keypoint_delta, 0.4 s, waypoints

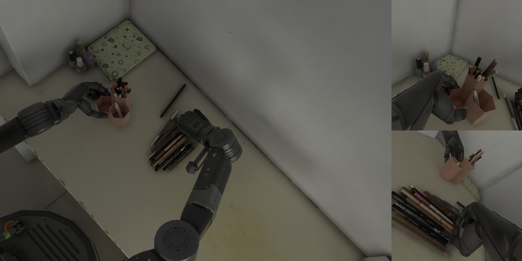R 158 1196 422, 1 98 18, -71 -13 69, 0, tips 18 36 106, 19 55 108, 6 43 74, -10 40 65, -22 39 59. L -84 1154 479, 74 67 0, 0 0 -100, 48, tips 15 -12 124, 21 -74 125, 4 -75 126, -13 -71 122, -28 -71 109. Camera 1956, 15 93 33, 99 -16 0

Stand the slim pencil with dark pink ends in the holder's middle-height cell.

R499487500500499500500499500t500503499i500498499m500500496r500501497l501501497 L500500500500500514500500485t500491499i500503499m500503499r500501500l500499500
